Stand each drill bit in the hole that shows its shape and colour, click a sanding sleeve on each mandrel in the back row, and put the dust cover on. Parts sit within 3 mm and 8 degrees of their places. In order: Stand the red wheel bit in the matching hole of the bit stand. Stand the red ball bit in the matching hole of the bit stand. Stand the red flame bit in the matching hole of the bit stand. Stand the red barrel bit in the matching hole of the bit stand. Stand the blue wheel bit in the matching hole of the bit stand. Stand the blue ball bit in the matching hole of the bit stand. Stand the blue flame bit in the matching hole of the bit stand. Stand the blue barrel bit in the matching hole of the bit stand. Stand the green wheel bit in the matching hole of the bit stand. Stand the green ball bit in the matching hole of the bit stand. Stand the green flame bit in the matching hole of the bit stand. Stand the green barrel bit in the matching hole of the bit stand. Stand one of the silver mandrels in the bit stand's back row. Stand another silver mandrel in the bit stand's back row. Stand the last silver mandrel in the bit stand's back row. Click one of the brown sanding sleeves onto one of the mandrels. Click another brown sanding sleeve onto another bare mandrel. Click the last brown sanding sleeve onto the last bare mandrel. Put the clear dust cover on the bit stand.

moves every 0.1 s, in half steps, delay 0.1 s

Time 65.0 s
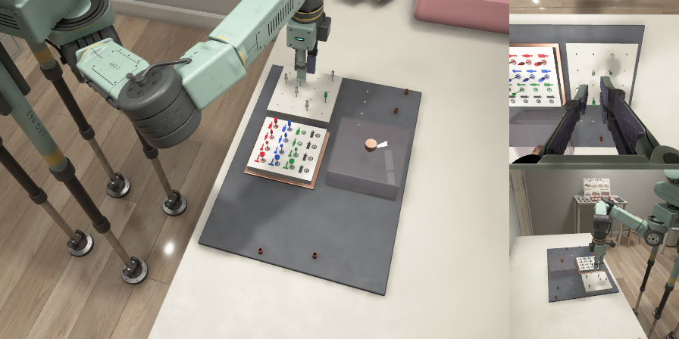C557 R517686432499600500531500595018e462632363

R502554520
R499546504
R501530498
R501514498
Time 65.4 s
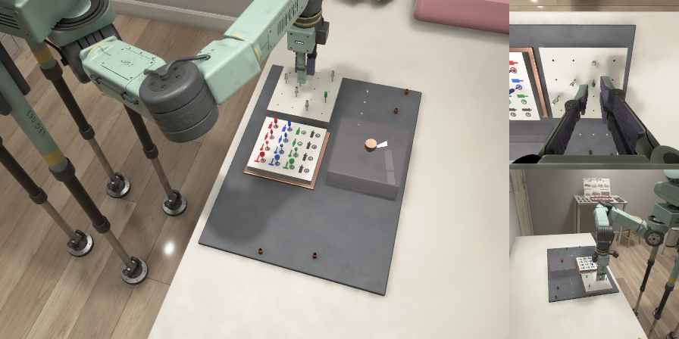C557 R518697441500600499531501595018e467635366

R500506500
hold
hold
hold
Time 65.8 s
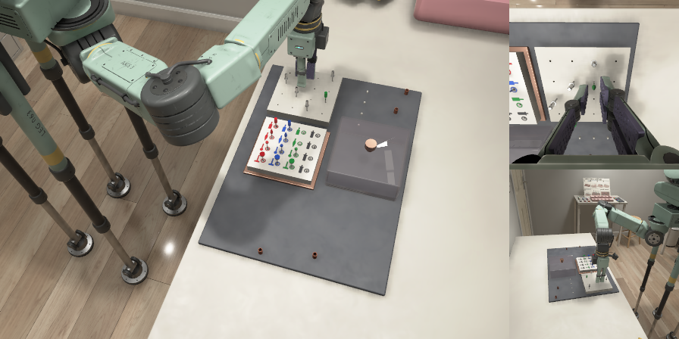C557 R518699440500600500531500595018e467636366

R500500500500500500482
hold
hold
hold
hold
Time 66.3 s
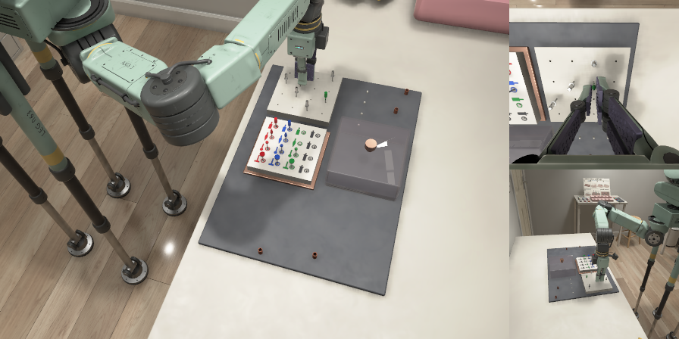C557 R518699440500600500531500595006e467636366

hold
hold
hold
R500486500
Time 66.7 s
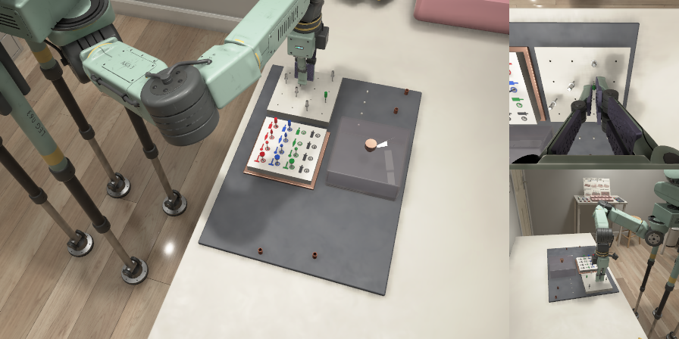C557 R518699440500600500531500595004e467636366

R500464500
R499442488
R497432470
R497444440
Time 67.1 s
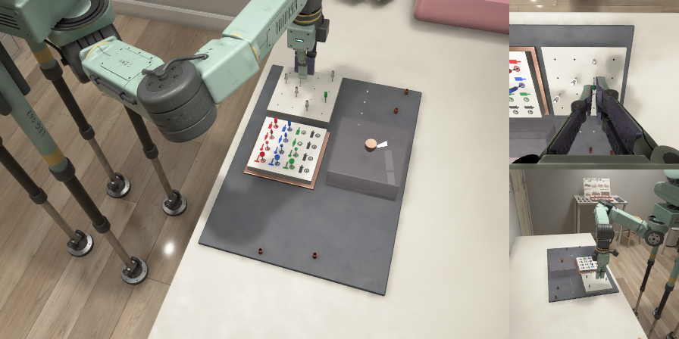C557 R518694440500600500531500595004e466633366

R494468410
R493492392500500500500
R494504387
R495510391
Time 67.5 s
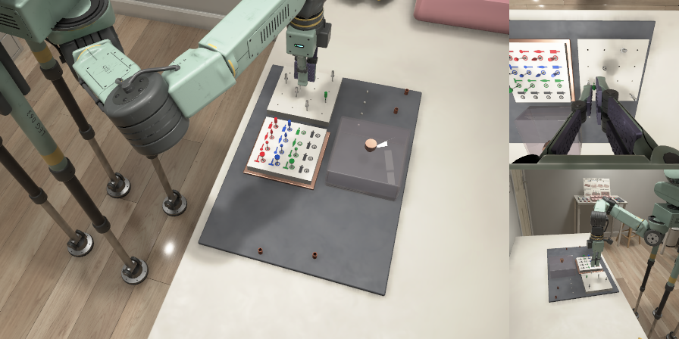C557 R517685423501600501531499595004e455633358

R494518400
R494526416
R497532438499500498500
R498532463
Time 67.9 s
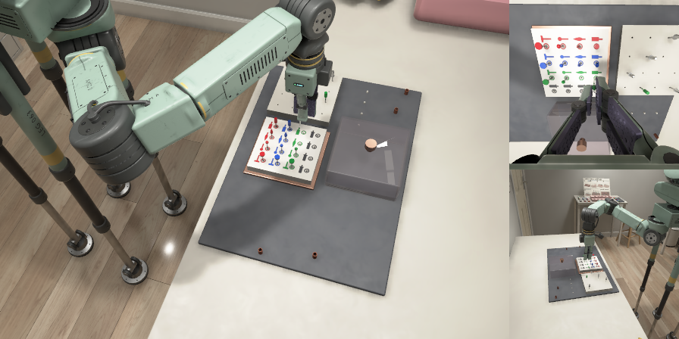C557 R516687404501600500531499595004e443638350

R499524484
R501512496
hold
hold
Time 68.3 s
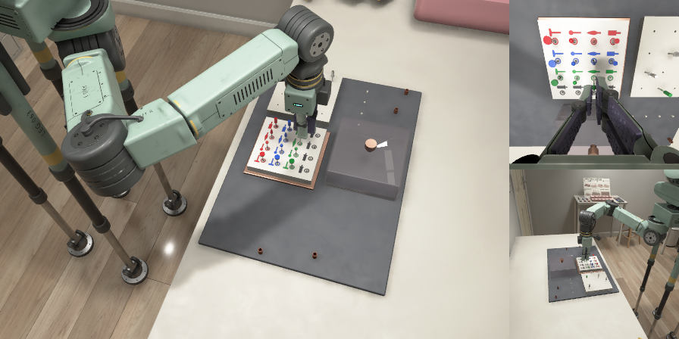C557 R516693398501600500531499595004e440641348

hold
R500508500e498496501
R498516501
R498522501
R500524500
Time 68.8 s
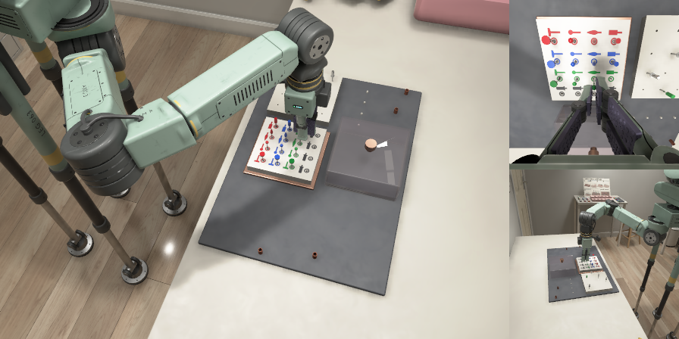C557 R516695398501600500531499595004e440641348

R500516500
hold
hold
hold
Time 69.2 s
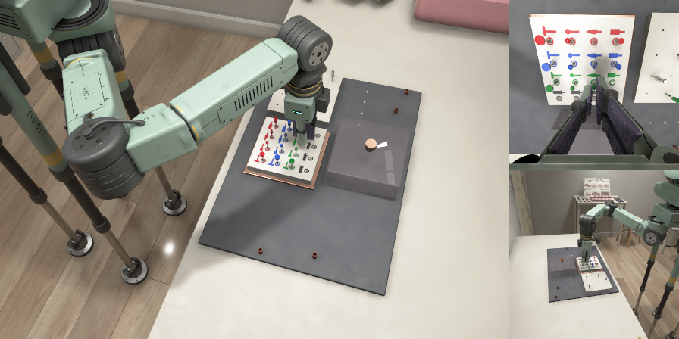C557 R516698398502600500531499595004e440642348

R500500500500500500514
R500500500500500500512
hold
hold
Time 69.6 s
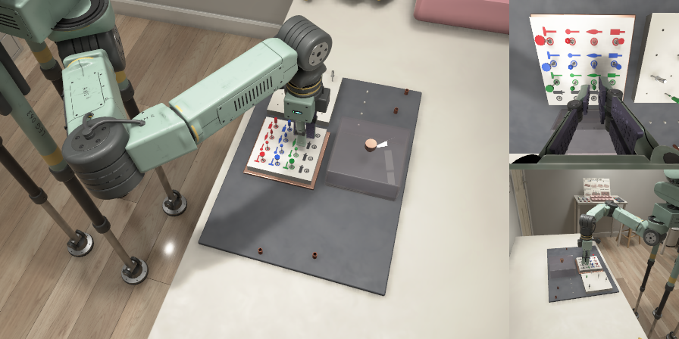C557 R516698398502600500531499595016e439642348

hold
hold
R500490500
R500472500
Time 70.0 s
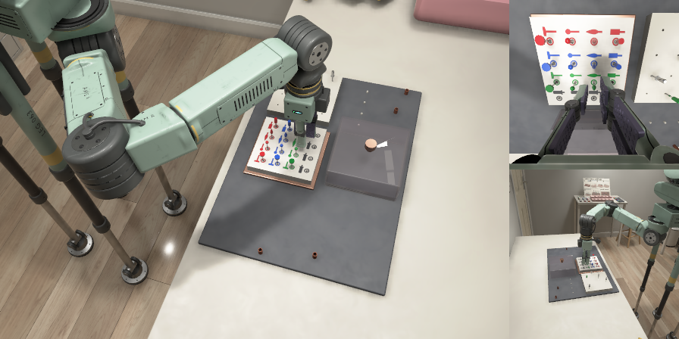C557 R516698398502600500531499595018e439642348

R507456510
R520452534
R532464559
R541484577499500502500
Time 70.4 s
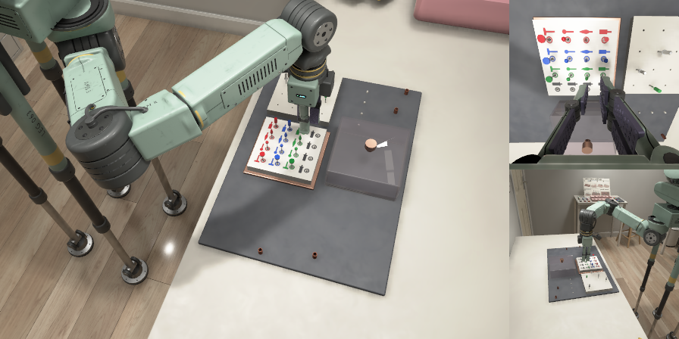C557 R517690401502600500531499595018e442639350

R546496587
R549502590
R542512579
R534526565
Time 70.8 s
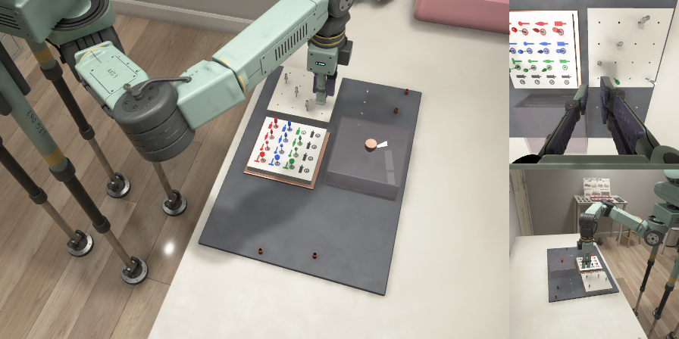C557 R528688420500600500531500595018e458636359

R523538541
R510544520502500499500
R503540503
R499526498
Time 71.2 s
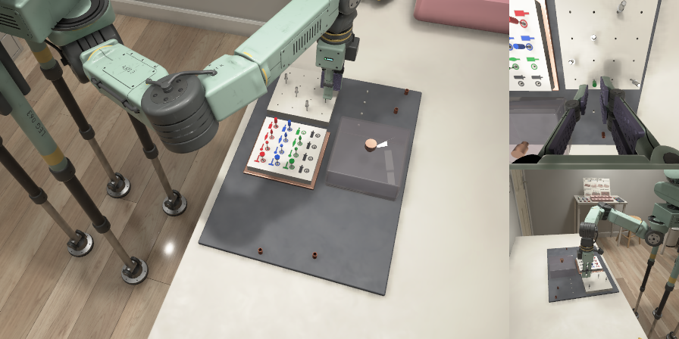C557 R531696427500600500531500595018e467638364

R499514498
R500504500
hold
hold
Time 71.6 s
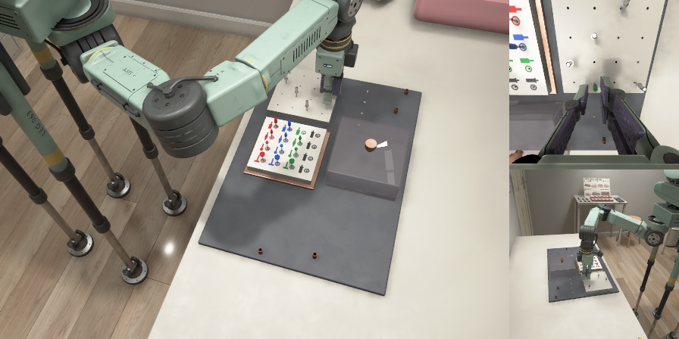C557 R531699427500600500531500595018e467640364

R500500500500500500482
hold
hold
hold
hold
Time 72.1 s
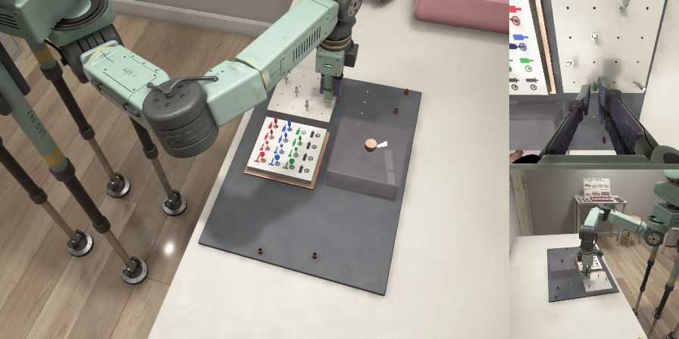C557 R531699427500600500531500595007e467640364

hold
hold
hold
R500488500
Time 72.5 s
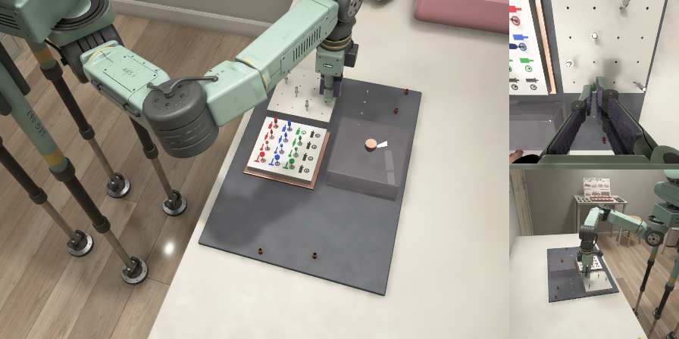C557 R531699427500600500531500595005e467640364

R500464500
R489454482
R468466449501500502500
R455484424501500504500
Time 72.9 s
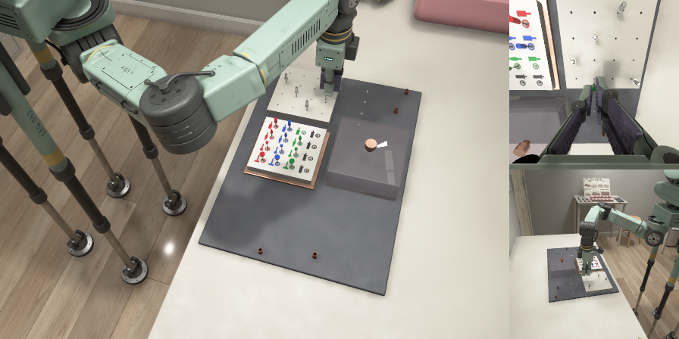C557 R531694427501600500531500595005e465638363

R451494417
R456502429499500504500
R465506444499500504500
R476508461
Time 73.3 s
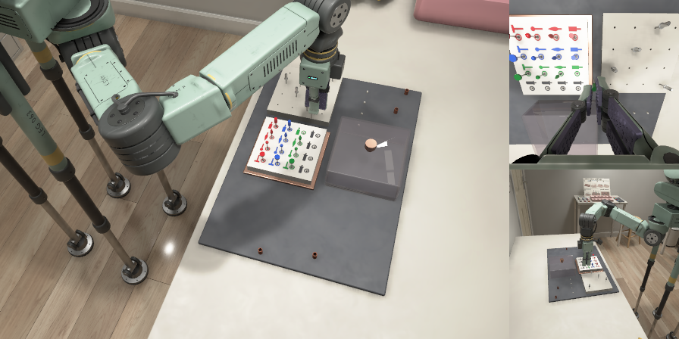C557 R521691410499600501531500595005e452638354

R488510481
R496510493
hold
hold
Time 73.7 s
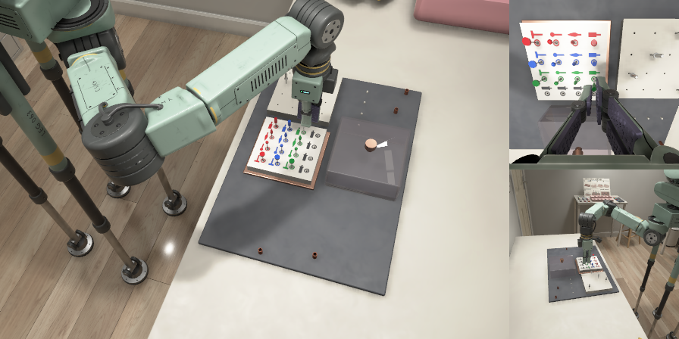C557 R518693405498600501531500595005e447640351

hold
R502508499
R502516499
R500524500
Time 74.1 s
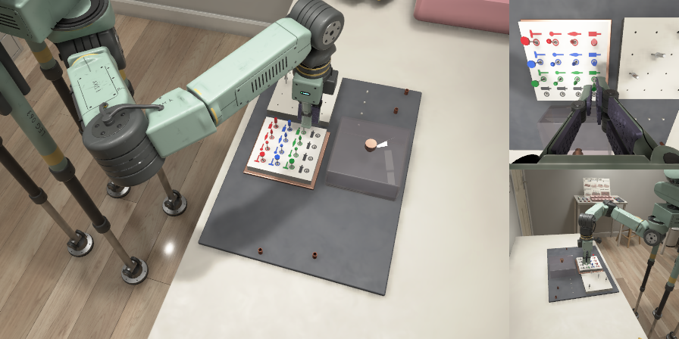C557 R518694405497600501531500595005e447640351

R500524500
R500518500
hold
hold
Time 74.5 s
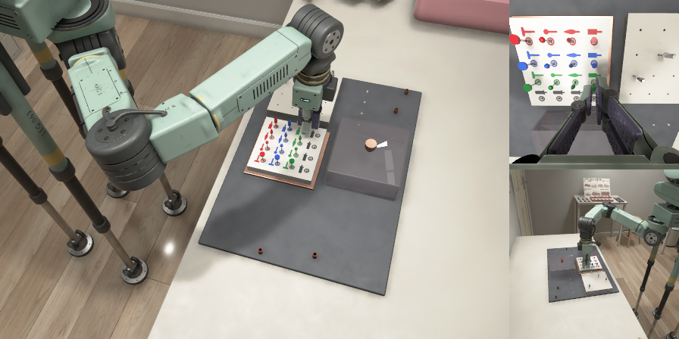C557 R518698405497600501531500595005e447642351

hold
R500500500500500500514
R500500500500500500512
hold
hold
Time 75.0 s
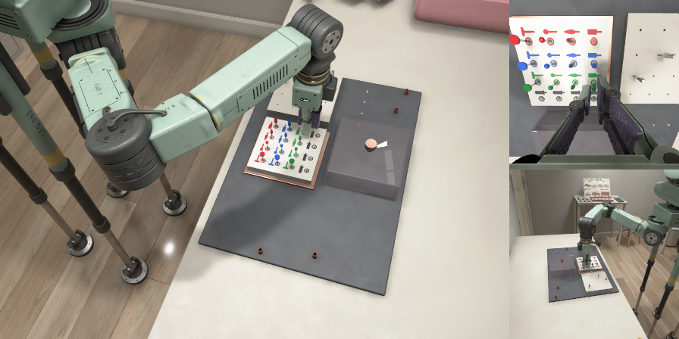C557 R518698405498600501531500595009e447642351

hold
hold
R500488500e497484503
R500466500e495474506
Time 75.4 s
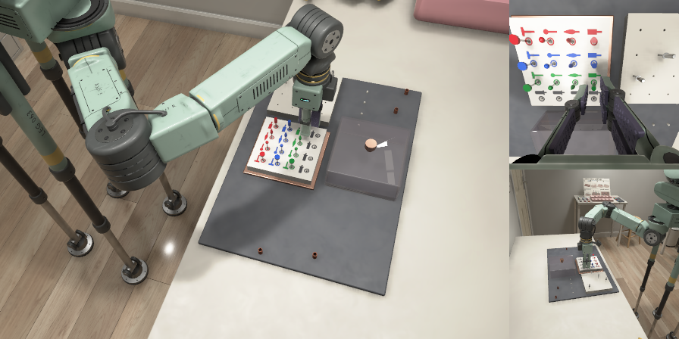C557 R518698405498600501531500595018e447642351

R495450518e503472510
R489446549
R484456580
R479472600499500498500
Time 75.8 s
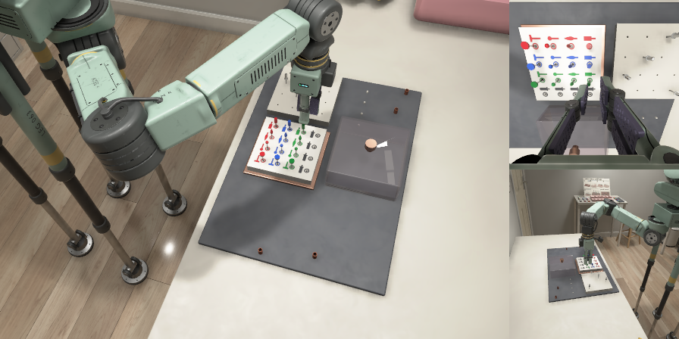C557 R517690409498600501531500595018e448637353

R477490607
R478502609499500498500
R479516600
R481534585501500498500e552520529
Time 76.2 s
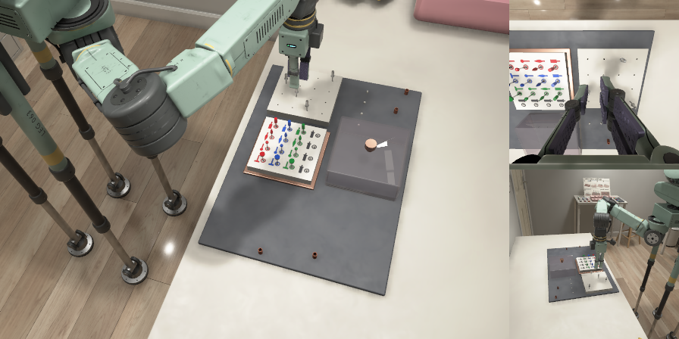C557 R513686430499600500531501595018e457631360

R487548556e544544514
R495552524e526544503
R500544506
R500530500
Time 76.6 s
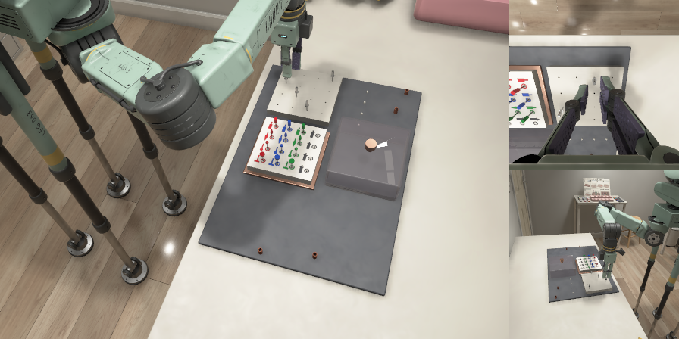C557 R510695443500600500531500595018e466637364

R500516500
hold
hold
hold
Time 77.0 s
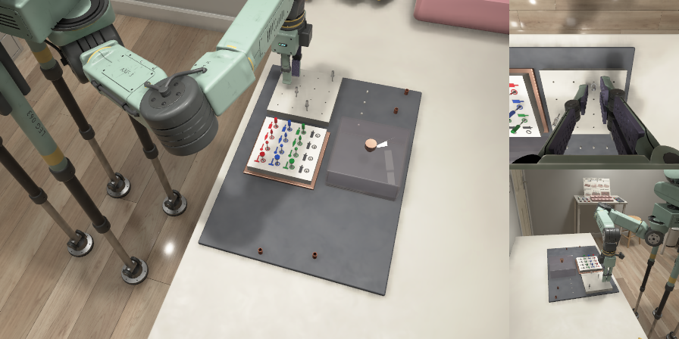C557 R510699443500600500531500595018e466639364

R500500500500500500482
hold
hold
hold
hold
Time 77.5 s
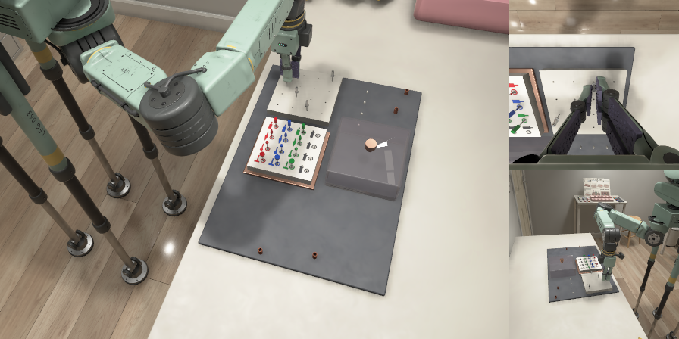C557 R510699443500600500531500595005e466639364

hold
hold
hold
R500488500
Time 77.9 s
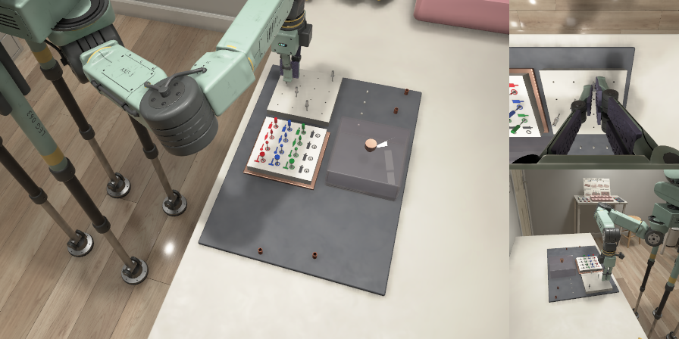C557 R510699443500600500531500595004e466639364

R500466500
R501446483
R506438457
R510448428
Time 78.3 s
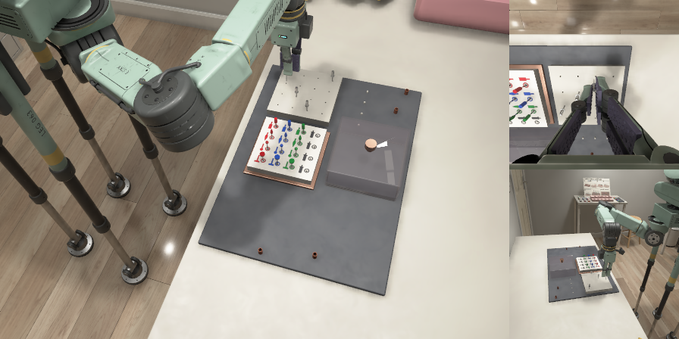C557 R510691441500600500531500595004e465636364

R513464409
R513482400
R513492394
R513500394
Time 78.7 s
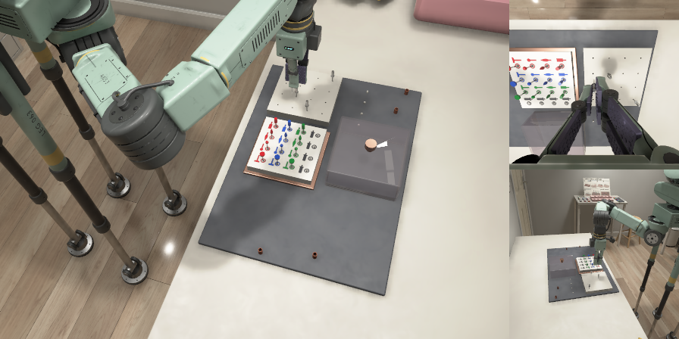C557 R513684422500600501531499595004e454637356

R513500394
R515500394
R513500396
R513508400
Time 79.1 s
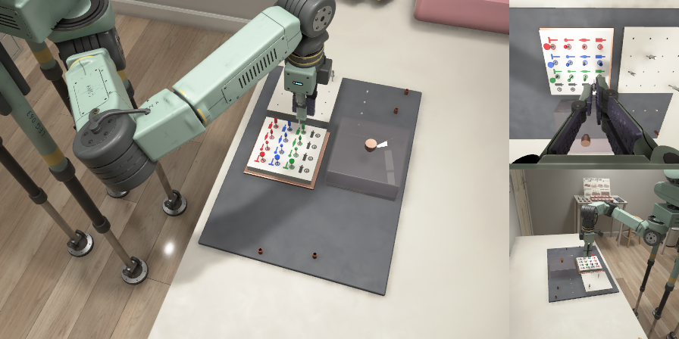C557 R516684400500600501531499595004e444641350

R510518412
R508530429
R506538450
R505536474
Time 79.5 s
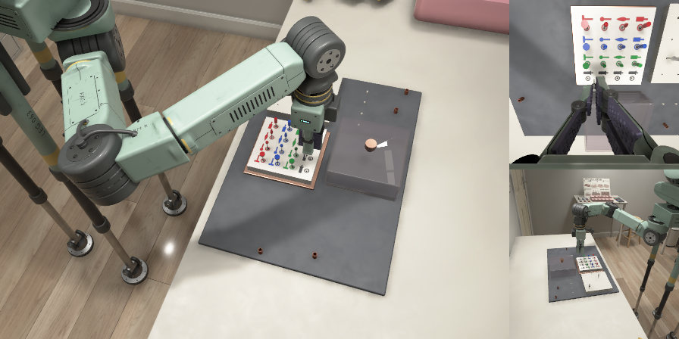C557 R518689383500600501531499595004e437645346

R501524489
R499510498
R500504500
hold
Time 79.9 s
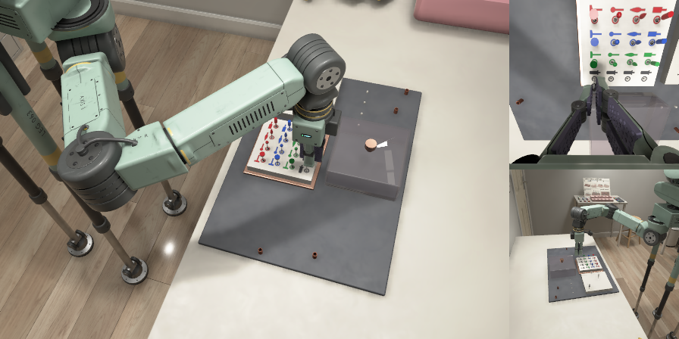C557 R518693380500600500531500595004e436648345

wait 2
R501508502
R501516502
R501522502
R500524500
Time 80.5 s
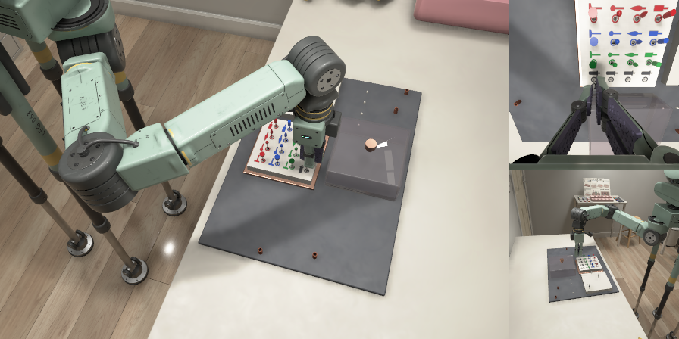C557 R518695381500600500531500595004e436649345

R500516500
hold
hold
R500500500500498500514
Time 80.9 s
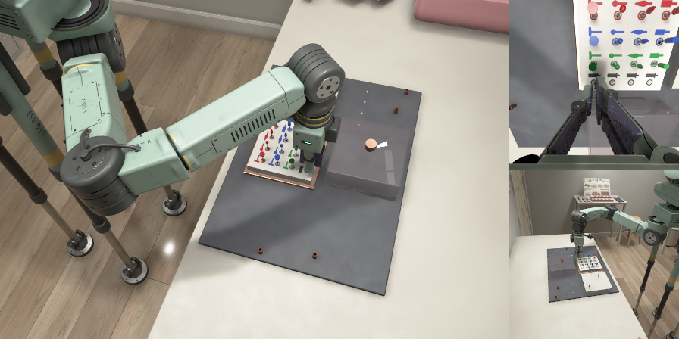C557 R518698381500600500531500595004e436650345

R500500500500498500512
hold
hold
R500496500
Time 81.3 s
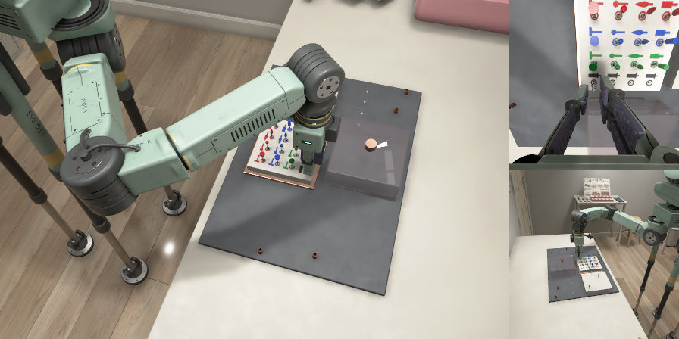C557 R518698381500600500530500595018e436650345

R500478500
R500458508
R499452538
R495460570
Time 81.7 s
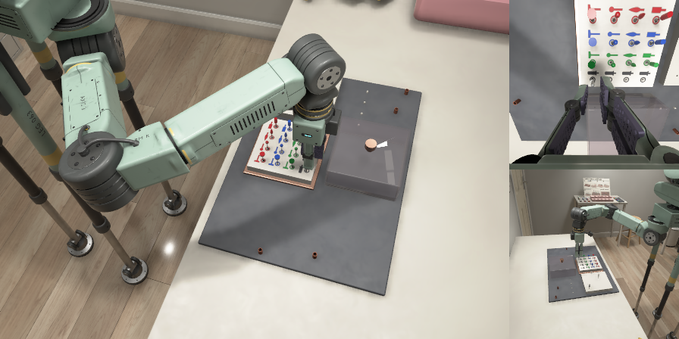C557 R518692382500600500530500595018e437648345

R495478595
R494490608
R495500612
R495500612
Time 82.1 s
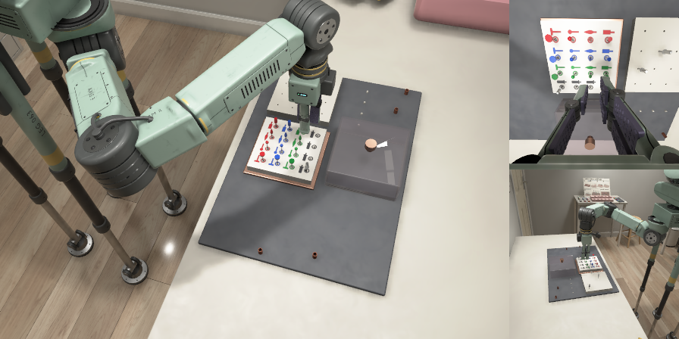C557 R517688402500600500530500595018e444643349

R494500614
R495502612e559478539
R496514595
R497528574
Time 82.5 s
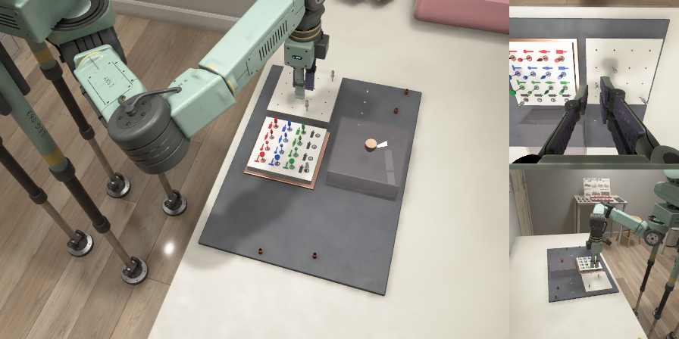C557 R516688425500600499530500595018e456639356

R498544542
R498548515
R500536500
R499522498
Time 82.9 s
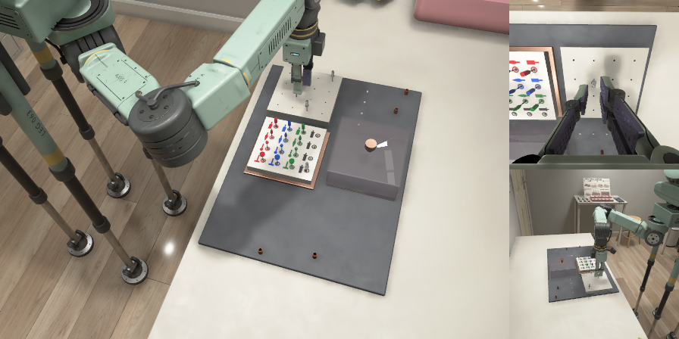C557 R515697432500600500530500595018e462641360

R500510500
hold
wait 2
R500498500500502500482
hold
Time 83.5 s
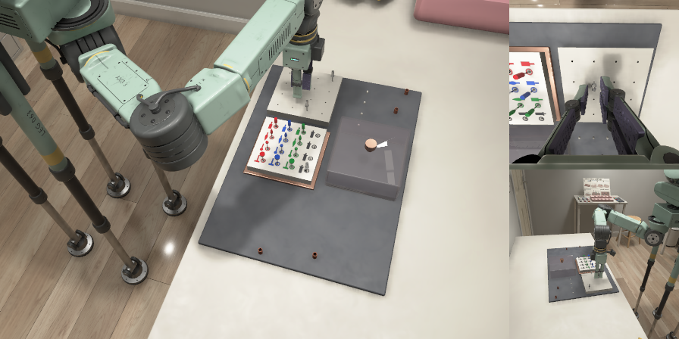C557 R515699432500600500530500595018e462643359

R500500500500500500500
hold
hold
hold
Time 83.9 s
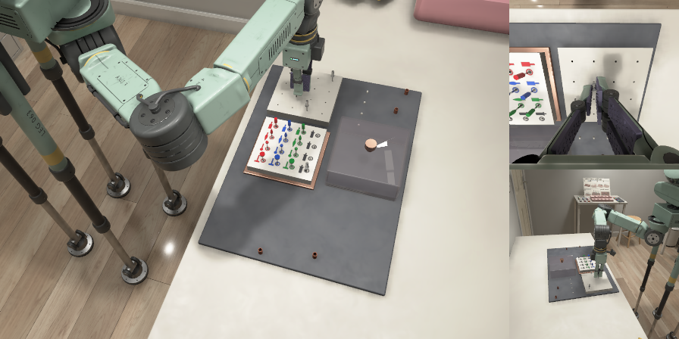C557 R515699432500600500531500595005e462643359

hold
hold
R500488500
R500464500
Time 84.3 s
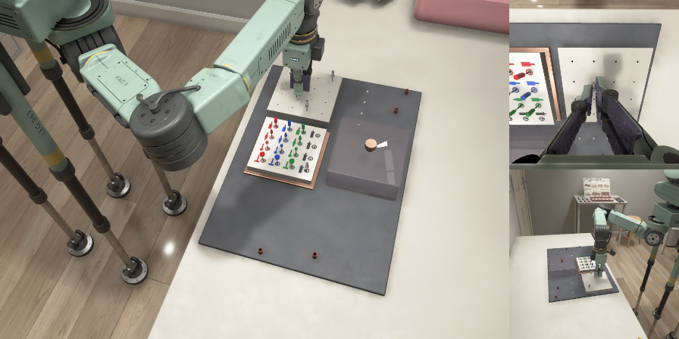C557 R515699432500600500531500595004e462643359

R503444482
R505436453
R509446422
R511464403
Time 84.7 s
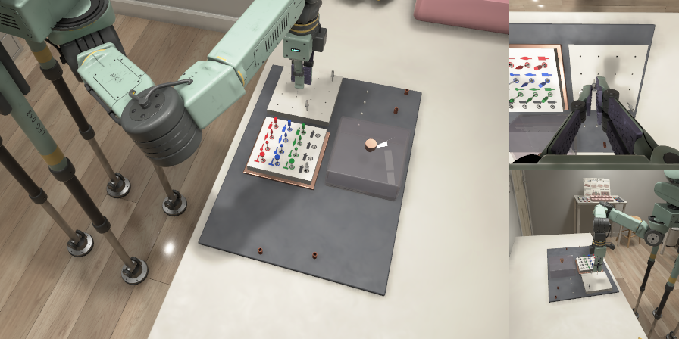C557 R516689428500600500531500595006e459639358

R512484392
R513498388
R512510392
R511522401
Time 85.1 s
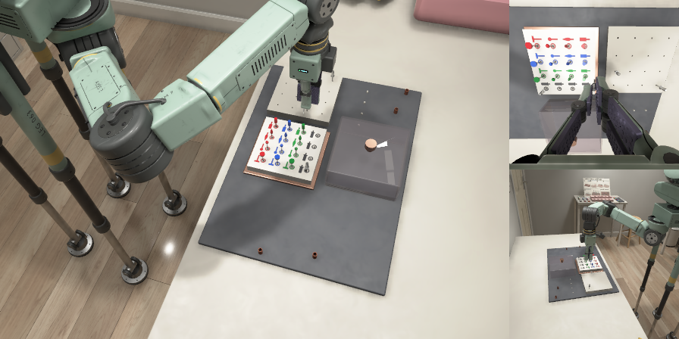C557 R518684407500600501531499595004e448640352

R510530420
R508536441
R505532467
R502524485
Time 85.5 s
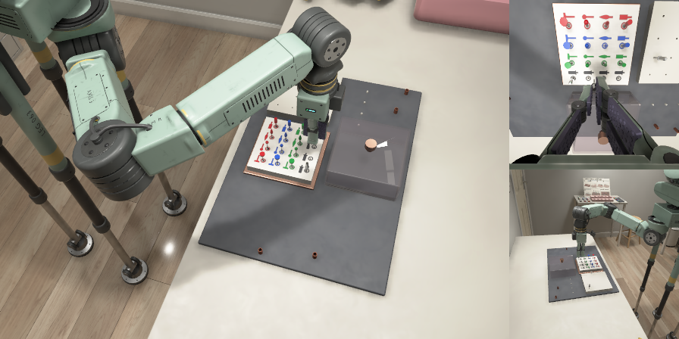C557 R521690390500600501531499595004e442645348

R500512494
hold
hold
hold
